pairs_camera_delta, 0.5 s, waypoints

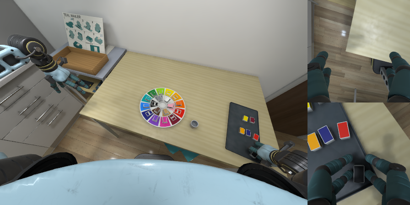R 538 253 528, 32 25 91, 63 66 -41, 22, tips 19 -18 131, 19 20 131, -19 20 131, -19 -19 131. L -423 -71 534, 0 53 85, 100 4 -3, 112, tips 19 66 131, 19 -66 131, -19 -66 131, -19 66 131. Base. Camera 612, 0 -53 -85

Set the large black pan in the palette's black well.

R: position x=+0 y=+0 z=+0 rotation rx=+0.0 ry=-0.3 rz=-0.4 grip=-14 thumb thumb_x=+0 thumb_y=+1 thumb_z=+0 index index_x=+0 index_y=-3 index_z=+0 middle middle_x=+0 middle_y=-3 middle_z=+1 ring ring_x=+0 ring_y=+3 ring_z=+0 | L: position x=-1 y=+0 z=+0 | base forward=+0 left=+0 turn_left=+0.0
